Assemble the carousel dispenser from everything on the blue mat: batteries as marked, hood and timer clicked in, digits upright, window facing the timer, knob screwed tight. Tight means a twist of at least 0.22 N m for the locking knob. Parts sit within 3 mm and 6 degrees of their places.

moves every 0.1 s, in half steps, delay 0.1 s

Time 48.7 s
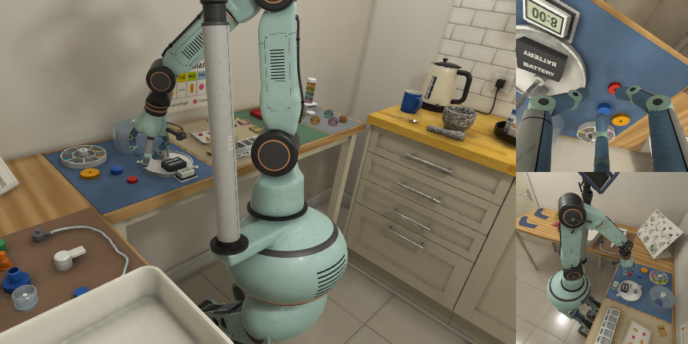C528 R428628499480598508426490434041t500472646i525514646m475514646e507511490

R468548490487502473500m500501500
R486546495493502484500
R496538498
R502520500
R502506502500500500500
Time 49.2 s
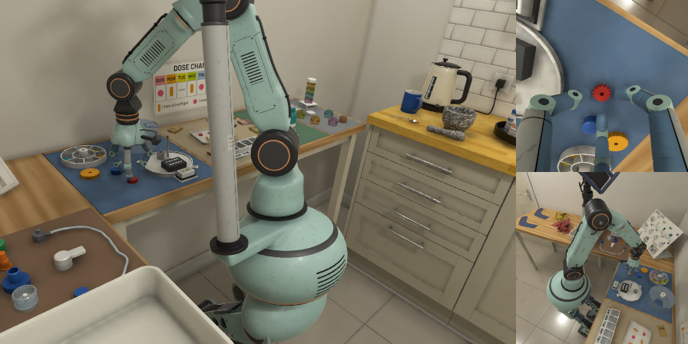C528 R421638496500600500424500435041t500472646i525514646m475515646e485517493

hold
R500500500
Rt500504500i496498500m503498500
R502508498
R502518498i496498500m503498500
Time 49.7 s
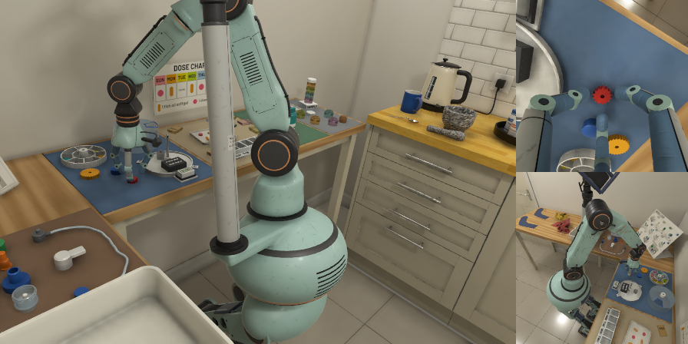C528 R421639496500600500424500435040t500472646i525514646m476514646e484518493

R500520500t500504500i496498500m504498500
R500514500t500504500i496498500m503498500
R500508500i496498500m503498500
Rt500504500i496498500m504498500
R500500500t500504500i496498500m504498500
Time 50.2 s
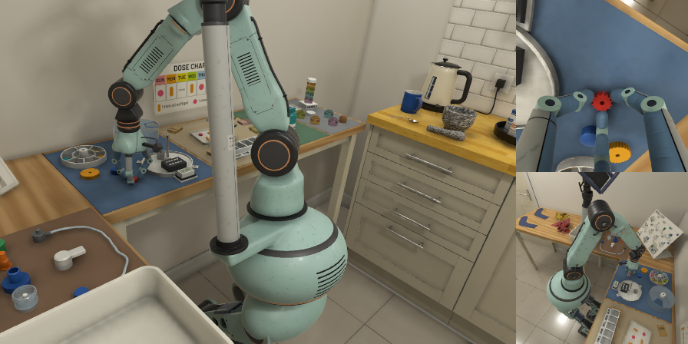C528 R421643496500600500424500435028t500479646i519511647m481511646e482519493

Ri496498500m504498500
Rt500501499i496498498m503498498
Rt500505497i491495495m508495495
Rt500509495i487492492m513492492
Rt500510495
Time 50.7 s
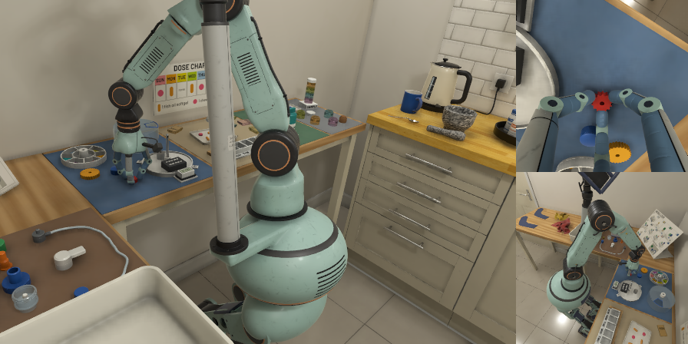C528 R421643496500600500424500435022t500481646i516509646m483510646e482519493

R500496502m512494494
R495478510t500509496i489493494
R491456524
R491442550500498500500
R496434574
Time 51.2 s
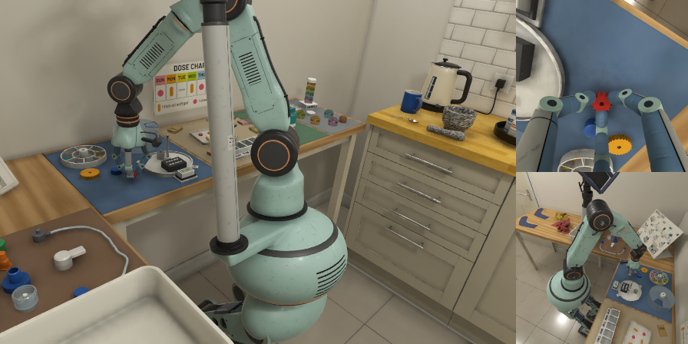C528 R420638498500600500424500435021t500481645i515509646m483509645e485518493

R517444589500498500500
R541454596502498498500
R555464599502498498500
R553478591
R540506570502498498500
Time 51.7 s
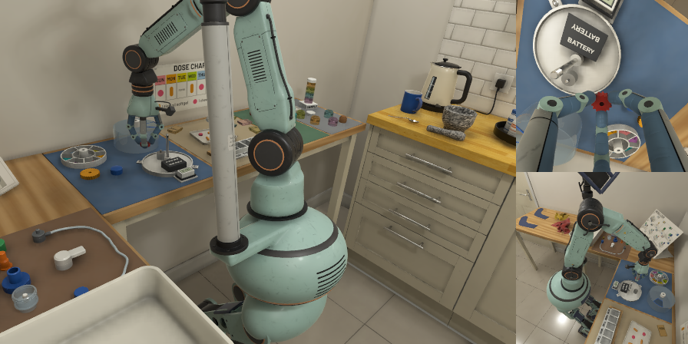C528 R427624522500600500425500434021t500481645i515509646m483509645e495514496

R526532543
R513546521
R506544506
R502526500
hold
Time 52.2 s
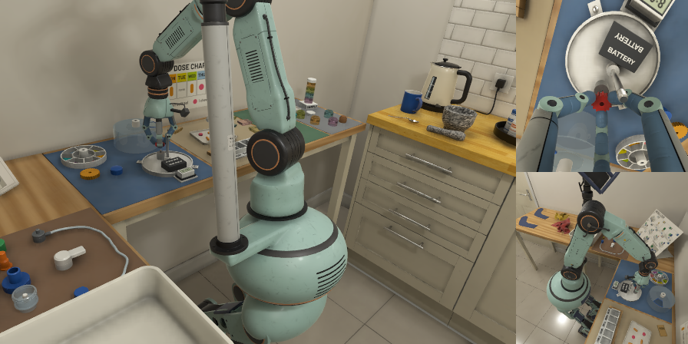C528 R433631533501600501426501433021t500481645i515509646m483509645e493516499

hold
hold
hold
R500504500498498500500
R500506502498496498500
R500506502
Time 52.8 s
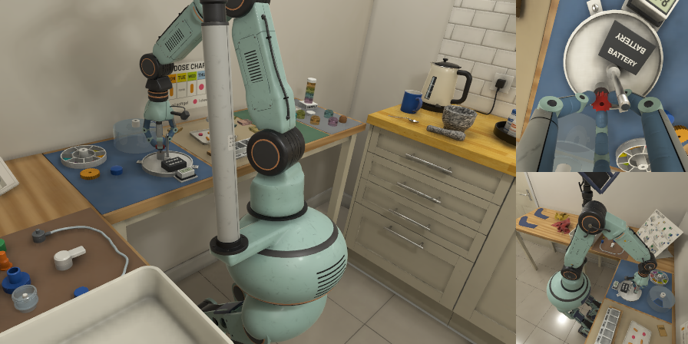C528 R433632533501600500426501433021t500481645i515509646m483509645e493516500

R500504500i489492494m512495495
R502506498
R502508500
R500508500
R498508500
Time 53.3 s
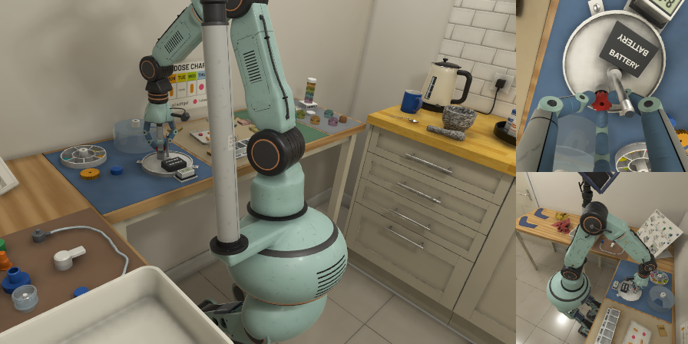C528 R434634533502600500427502432021t500481645i516509646m483510646e491517500

R500508500
R500508500
R500506500
hold
hold
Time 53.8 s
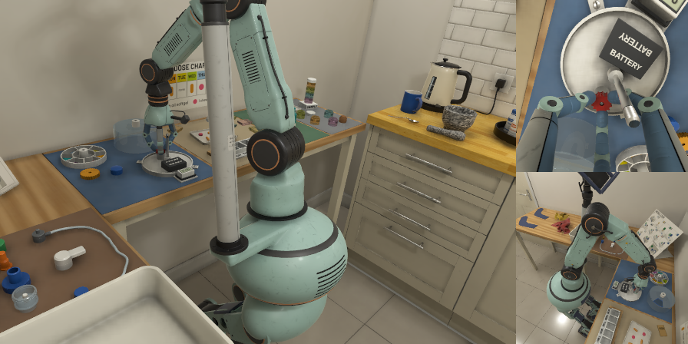C528 R434636533502600500427502432021t500481645i516509646m483510646e490517501

R500498500t500507497i491494496m509495496
Rt500502499i497498499m503498499
R500496500t500499500i501500500m499501500
R500494500t500497500i503501500m497502500
R498478498500500502500t500495500i504502500m496503500
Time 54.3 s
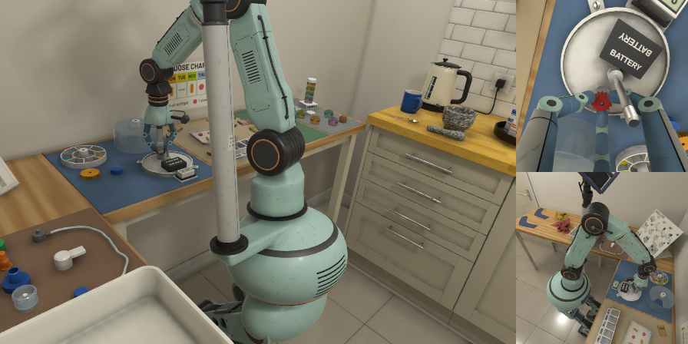C528 R434635533502600500427502432023t500480646i517509646m482510646e491517501

R492466494502500504500t500482500i516510499m484509500
R479466483505498514500t500481501i517511500m484509501
R462478468511496527500
R442498453518496539500
R425512440521494549500
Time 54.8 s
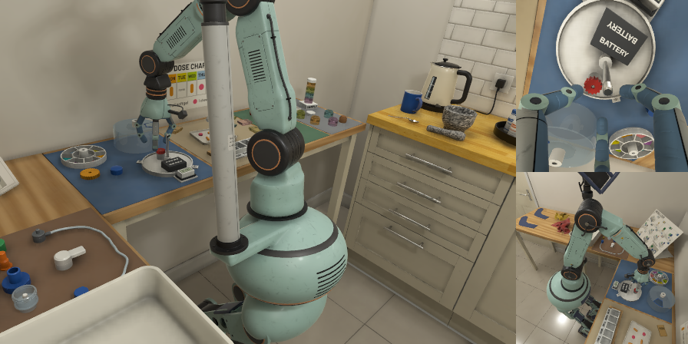C528 R427629528487599506428495430063t500460647i534520646m466520647e498513495

R418518431516492537500
R416518431507490516500
R408520433495490488500
R407520437486492465500
R413520441482494455500
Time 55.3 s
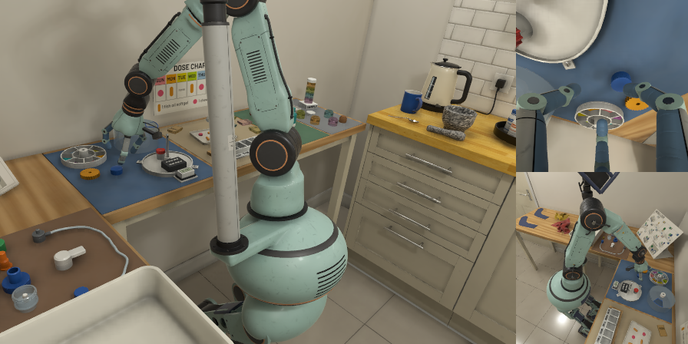C528 R406633512471595513435490425065t500459647i535521646m465520647e488516494

R425518448482494459500
R450518461487496475500
R471518478495498490500
R488512491498500498500
R496504498
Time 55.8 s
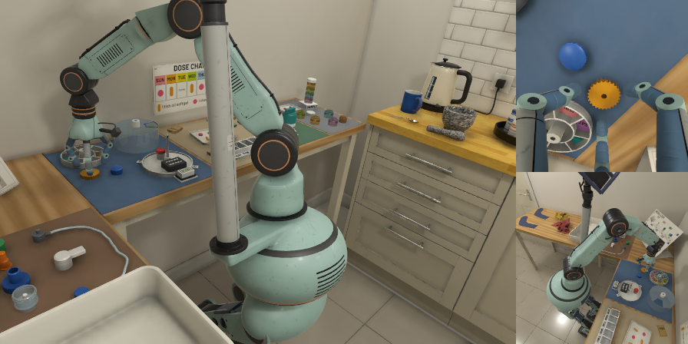C528 R389638499500600500436500423065t500459647i535521646m465520647e464530494

R500500500
hold
R500502500t500505500i496498500m504497500
R502512500
R504520500t500505500i496498500m505497500
R502520500t500505500i496498500m505497500
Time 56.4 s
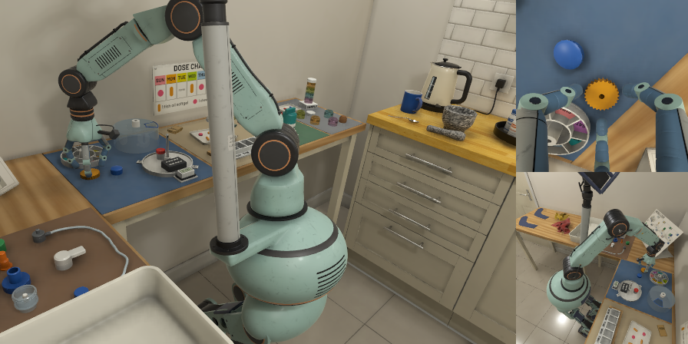C528 R389639499500600500436500423060t500463647i533519646m467519647e463531494

R500516500t500505500i496498500m505498500
Rt500505500i496498500m505498500
R500502500t500505500i496498500m505497500
Rt500502500i496498500m502499500
Rt500503499i497498499m504497498
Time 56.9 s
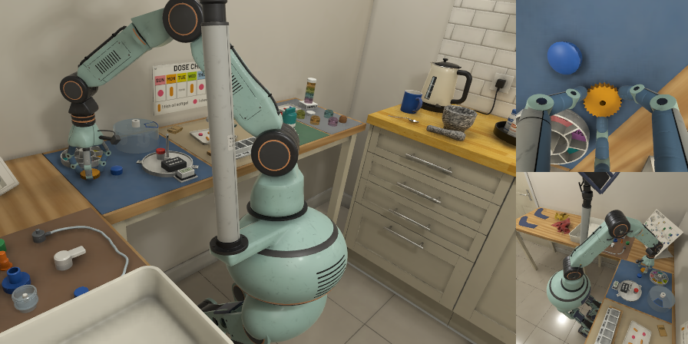C528 R389643499500600500436500423048t500469647i529517646m473516647e462532494

Rt500508497i491494497m510494496
Rt500513495i485491494m516490493
Rt500514495i484490494m517490493
hold
R502496500
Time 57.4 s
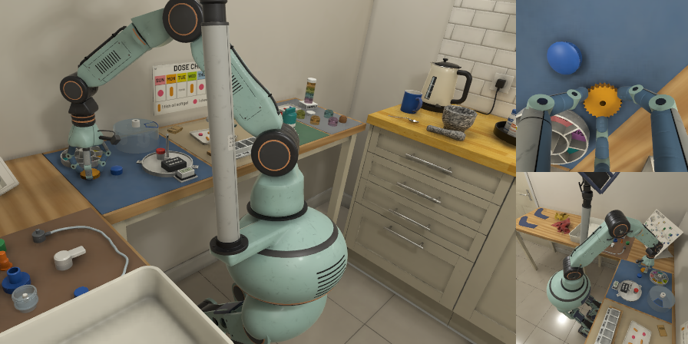C528 R389643499500600500436500423045t500470646i527516646m474515646e462532494

R510478505
R521456511500498500500
R545434524500496500500
R564422536500494500500
R580426542500492498500
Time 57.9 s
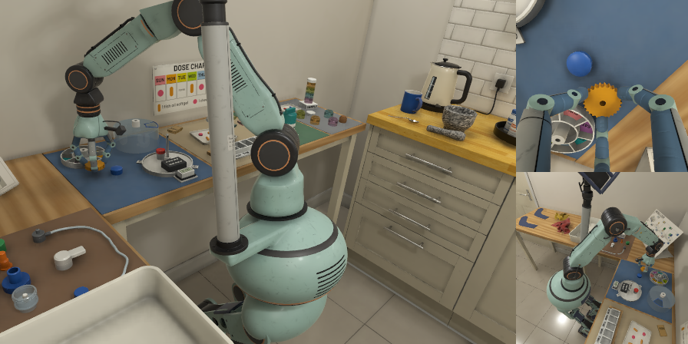C528 R396632503499600500438500422045t500470646i527516646m474515646e474524495

R586436547500490498500
R593446549500488498500
R597454551500488498500
R597458551500490498500
R597462551500492498500
